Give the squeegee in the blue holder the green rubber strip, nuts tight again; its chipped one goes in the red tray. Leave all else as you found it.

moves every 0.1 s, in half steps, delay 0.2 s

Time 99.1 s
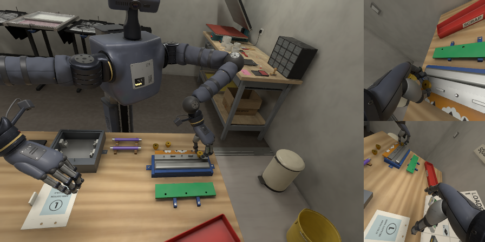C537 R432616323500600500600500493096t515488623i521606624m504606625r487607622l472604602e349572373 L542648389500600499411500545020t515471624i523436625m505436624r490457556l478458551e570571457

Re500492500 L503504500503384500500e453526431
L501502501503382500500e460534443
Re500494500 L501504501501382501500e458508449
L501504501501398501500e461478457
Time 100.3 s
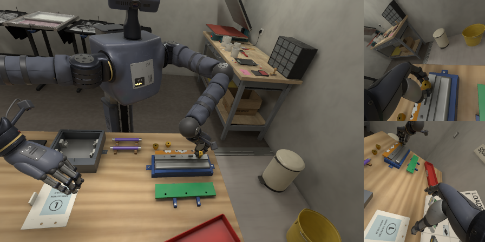C537 R432616323500600500600500493096t515488623i521606624m504606625r487607622l472604602e349571373 L542648388501600500433500425020t515470624i523436625m505435624r490457556l478458551e556575437

Lt501493499m500503499e506540508
Lt500497500i500501500m500501500
Lt500500499i500499500m499499500
L500500503t500501499i500497500m500498500
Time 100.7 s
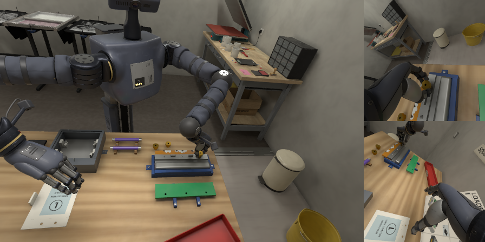C537 R433616323500600500600500493096t515488623i521606624m504606625r487607622l472604602e349571373 L542648388500600500434500425021t515472624i523436625m506435624r490457556l478458551e557583439

L500498503500508500500t500503500i500496500m500496500
L500498500500546500500t500503500i500496500m500496500
L500500500500588500500t500503500i500497500
L499500501500610500500i500498500r500501502l500501501
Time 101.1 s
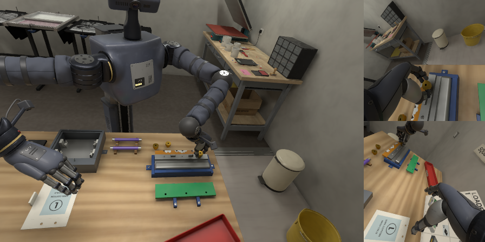C537 R433616323500600500600500493096t515488623i521606624m504606625r487607622l472604602e349571373 L542647389500600500429500429027t515474624i523432625m505432624r490457556l478458551e557583439

L500500503501614499500t500502500i500498500m501499500r500502504l500501504e538454550
L501500501501614499500m501499501r500504505l501502506
L500502500500614500500t500501501m501499501r500502506l500500504e540460568
L500502500501614501500r500500504l500500503
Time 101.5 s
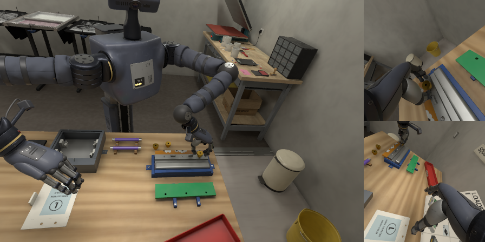C537 R433616323500600500600500493096t515488623i521606624m504606625r487607622l472604602e349571373 L542647389501600500401501511032t515477624i523429625m506430625r490459559l478460554e566573450

L500500500501614501500m500499500r500499503l500500502e541472591
L501500501500614500500r500500502e534474590
L500500503499610501500r500500502l500500501
L501502501499600501500r500500502l501500501e515468563
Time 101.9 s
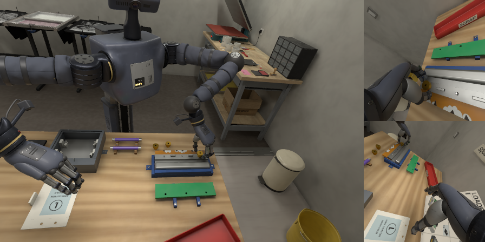C537 R433616323500600500600500493096t515488623i521606624m504606625r487607622l472604602e349571373 L542647389501600501442500581034t515478625i523429625m506428625r490460564l478460558e574567467

L500504500500590503500
L500500497501578501500
L501498496499558501500l500501501
L503500497499542501500
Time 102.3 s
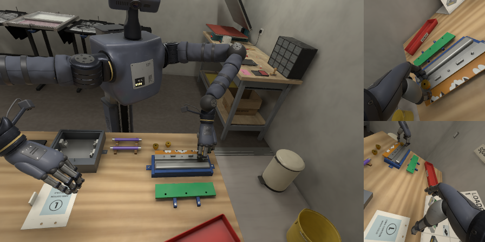C537 R433616323500600500600500493096t515488623i521606624m504606625r487607622l472604602e349571373 L541648389501600501506499600034t515478625i523429625m506428625r490460566l479460559e574558475

L504500498500534500500e487472485
L504500498499534499500
L501502499500534500500
L501502501500536500500
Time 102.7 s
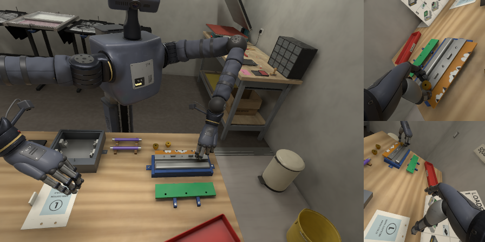C537 R432616323500600500600500493096t515488623i521606624m504606625r487607622l472604602e349571373 L542647389501600500530499595034t515478625i523429625m506428625r490460566l479461559e572552472

L501502501500548500500
L500502500500562500500
L499502501500570500500
L500502500500584500500e495558465
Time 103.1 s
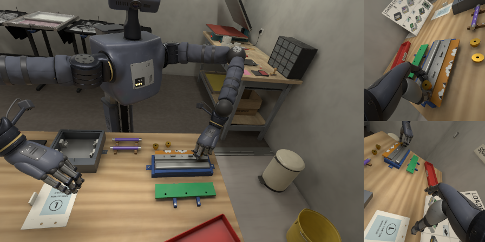C537 R433616323500600500600500493096t515488623i521606624m504606625r487607622l472604602e349571373 L542647389501600500558499581034t515478625i523429625m506428625r490460566l478461559e576565477

L500502500500600500500
L499502499500612500500e471532412
L499504499500614500500
L499502499501616499500e452508402
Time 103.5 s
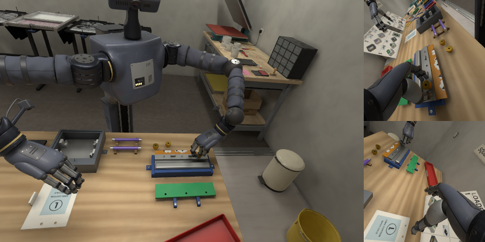C537 R433616323500600500600500493096t515488623i521606624m504606625r487607622l472604602e349571373 L542647389500600500598500519034t515478625i523429625m506428625r490460566l478461559e574581466

Re500500500 L499502501501616499500
L501500501501616499500
L503500500500614497500
L501504501501614496500e450484442
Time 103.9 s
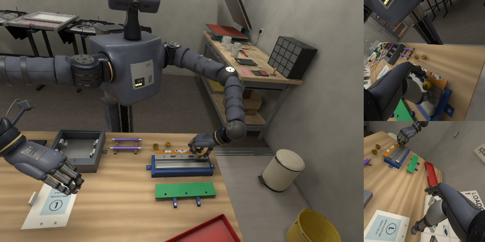C537 R433616323500600500600500493096t515488623i521606624m504606625r487607622l472604602e349571373 L541647389499600499580501440034t515478625i523429625m506428625r490460566l478461559e563582446

L501502501500616494500t500498500m500501500
L503502500501588496500t500490500i500509500m500509500
L503504500501542499500t500489500i500511500m500512500
L503504500t500494500i500510500m500507500
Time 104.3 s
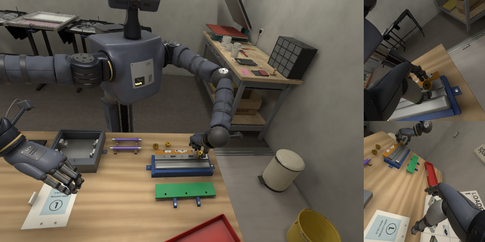C537 R432616323500600500600500493096t515488623i521606624m504606625r487607622l472604602e349570373 L541647389500600500516500401029t515475625i523430625m506431625r490460566l478461559e555579437

Lt500497499i500501500m500501500
L501504501500470497500t501491497i499503498m500502498r500500499e504498504
L501504501500424497500t502485496i499505498m500505498r500500497l501500497
L503502500499394499500t503482495i499507498m500506497
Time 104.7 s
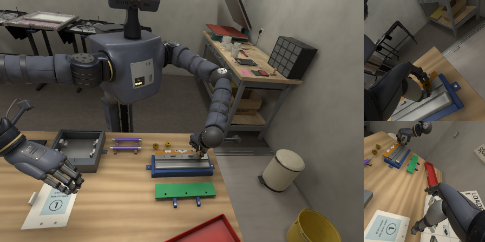C537 R433616323500600500600500493096t515488623i521606624m504606625r487607622l472604602e349570373 L542648389500600500519500402021t514472625i524435626m506436625r490460566l478461559e555579436

L501502501499386501500i499508498r500500497e547514558
L503502503499386501500t503485496r500500497l501500497
L500502503500384500500t504485496e556504583
L500502503500384500500r500500497
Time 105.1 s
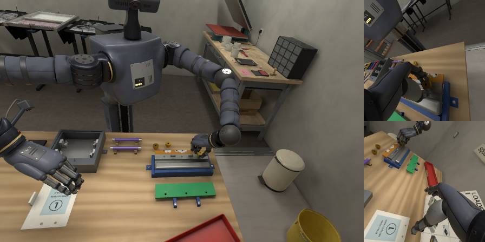C537 R433616323500600500600500493096t515488623i521606624m504606625r487607622l472604602e349571373 L542648388501600500583499444019t513470624i524435625m507437625r490460562l479461556e564582447

L501502501499384501500r500500497l500500498e551490598
L500502503499384501500
L500502503497384500500e535468594
L499502501497394500500t505484495r500499498l500499499
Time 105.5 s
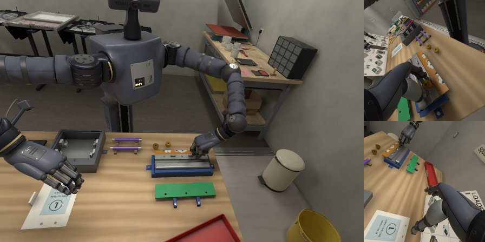C537 R433616323500600500600500493096t515488623i521606624m504606625r487607622l472604602e349571373 L542648389501600501597499525019t513470624i524435625m507437625r490460559l479461553e574580466

L499502501497412500500e510442545
L497502500499424501500e498420517
L497502500499436501500t506485495i498509497r499499499l500499499
L497502500499452501500
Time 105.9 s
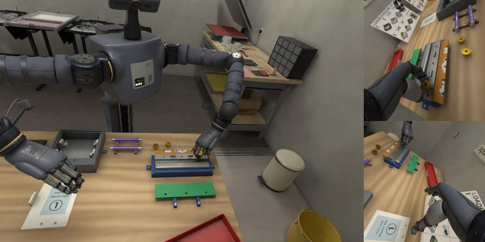C537 R433616323500600500600500493096t515488623i521606624m504606625r487607622l472604602e349571373 L542648389501600501560499580019t514470624i524435625m507437625r491459557l479460552e576568476

L497502500499466499500
L497502500499470499500t505484496i498508498r500498499l500499499
L499502501500472500500e472442468
L496502502501472501500e488480486
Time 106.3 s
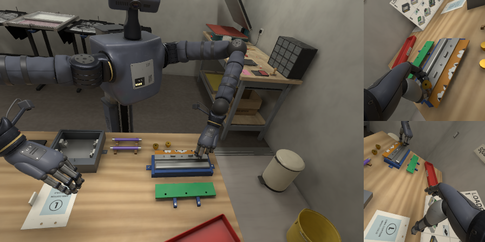C537 R433616323500600500600500493096t515488623i521606624m504606625r487607622l472604602e349571373 L542648389501600500537500593019t515471624i524436625m507437624r490458556l478459551e574557474

L497502500500472500500
L497502500500470500500
L497504500500454500500e531576532
L497504500500430500500
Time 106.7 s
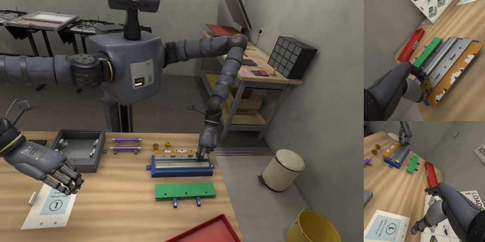C537 R433616323500600500600500493096t515488623i521606624m504606625r487607622l472604602e349571373 L542648389500600500514500599019t514471624i523435625m506437624r490457556l478458551e572553472

L499502499499412499500
L499502499499398499500e493548452
L499502499499388499500
L500502497500384500500e469530410
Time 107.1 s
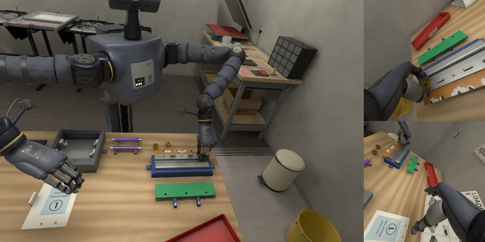C537 R433616323500600500600500493096t515488623i521606624m504606625r487607622l472604602e349571373 L542648389500600500465500594019t514471624i523435625m506437624r490457556l478458551e575565474

L500502497501384499500
L500502497501384499500e455530408
L499502499501384499500e451524415
L501502499501384499500
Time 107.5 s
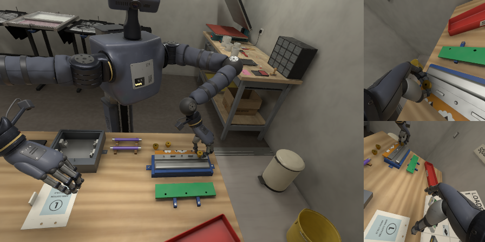C537 R432616323500600500600500493096t515488623i521606624m504606625r487607622l472604602e349571373 L542648389500600499404500527019t515471624i523435625m506437624r490457556l478458551e568573453

L501502499501386499500e457528440
Re500504500 L501504499503386500500e456496445
L501504499501394501500e456472450
L501502499500434500500
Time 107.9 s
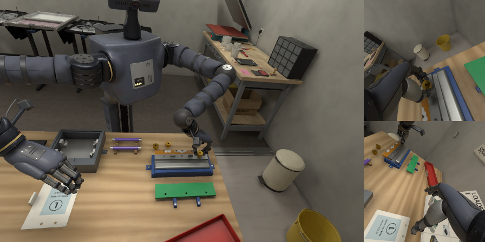C537 R432616323500600500600500493096t515488623i521606624m504606625r487607622l472604602e349571373 L542648389500600499410500456019t514471624i523435625m506437624r490457556l478458551e561578443

L503502500500476500500e490488490
hold
hold
hold
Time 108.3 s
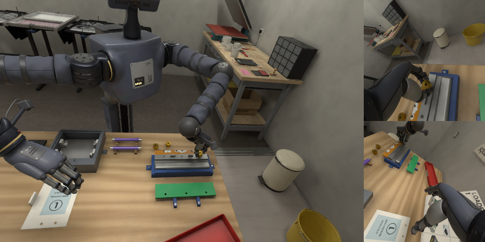C537 R432616323500600500600500493096t515488623i521606624m504606625r487607622l472604602e349571373 L541648389501600499434500425019t514471624i523435626m506437624r490457556l478458551e555573437

Lt506485496i499509497m499505499e503510503
Re500496500 Le507532507
Le510548510
Le510552512
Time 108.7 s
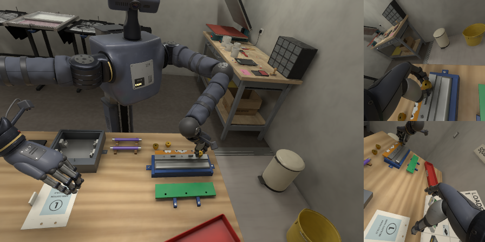C537 R432616323500600500600500493096t515488623i521606624m504606625r487607622l472604602e349572373 L541647389501600500434500425019t515471624i524435625m506437625r490457556l478458551e556576437

Lt503490497i499506498m500503499e506540508
Lt501497500i500502500m500501500
Lt500501500i500499500m500499500
L503502500t500502500i500497500m500497500
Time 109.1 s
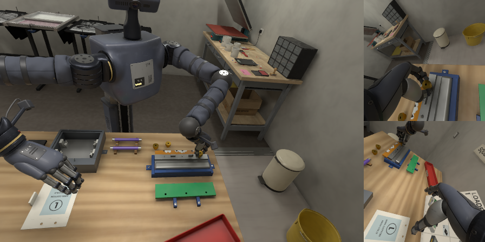C537 R432616323500600500600500493096t515488623i521606624m504606625r487607622l472604602e349571373 L542647389500600500434500425019t515471624i524435625m505438625r490457556l478458551e557583439

L501500499500512500500t500503500i500496500m500496500
L500500500500548500500t500504500i500495500m500495500
L499500501500582500500t500505500m501493500r500501502l500501501
L500500503500600500500m501495500r500502506l501502505
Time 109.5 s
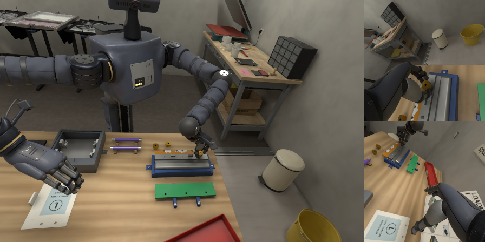C537 R433616323500600500600500493096t515488623i521606624m504606625r487607622l472604602e349571373 L542647388500600500424500435028t515475625i524431625m505433625r490457556l478458551e558582440

L500500503501602499500t500502500r500502504l501503505e534462543
L501500501501602499500r500501506l501501506
L500502500501602501500r500501505e536458558
L500502500501604501500
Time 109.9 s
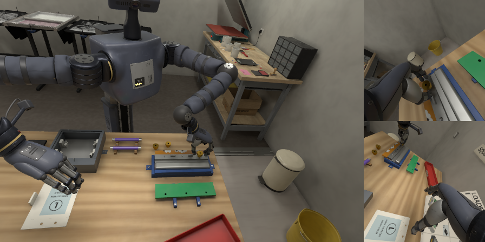C537 R433616323500600500600500493096t515488623i521606624m504606625r487607622l472604602e349571373 L542647389501600500400501494034t515478625i524429625m506428625r490459561l479461555e563576446

L499500501500604500500r500500502l500500502
L500500503500602500500r500500501e536476584
L501502501500602500500
L501502499500602500500e522474573
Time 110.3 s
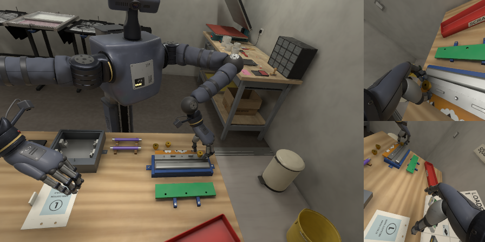C537 R432616323500600500600500493096t515488623i521606624m504606625r487607622l472604602e349571373 L542647389501600500424500565035t515478625i524429625m506428625r490460565l479461559e571570460

L500502500500598503500
L501500499500580503500e502460532
L501500499499562501500
L501502499500556500500
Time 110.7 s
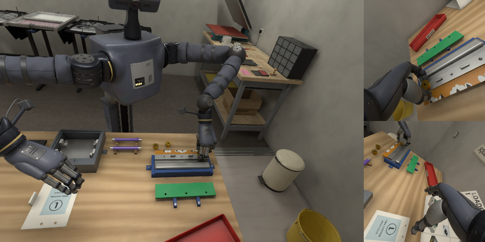C537 R433616323500600500600500493096t515488623i521606624m504606625r487607622l472604602e349571373 L541647389501600501492499600035t515478625i524429625m506428625r490460566l479461559e575562475

L501502499501552501500
L503498497499542501500e485468483
L503498497497536500500
L500502500500536500500e528568532
